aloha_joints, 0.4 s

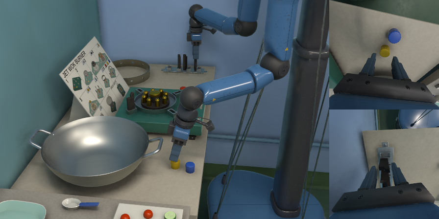R joints 51 -3 98 0 -95 -52, 292 -482 92, 0 0 -100, 0 100 0, 43. L joints 26 -8 96 8 -77 -35, 405 337 59, 24 -4 -97, 15 99 0, 45. Torso joints 785. Base. Camera 409 1467 866, 2 -87 -49, -100 -1 -2
[0.447, -0.142, 1.676, 0.141, -1.335, -0.614, 0.48, 0.899, -0.045, 1.702, -0.001, -1.656, -0.901, 0.45, 0.785, 0.000, 0.000, 0.000]

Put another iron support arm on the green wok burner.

[0.447, -0.142, 1.675, 0.141, -1.335, -0.614, 0.48, 0.898, -0.041, 1.627, -0.001, -1.584, -0.900, 0.45, 0.785, 0.000, 0.000, 0.000]
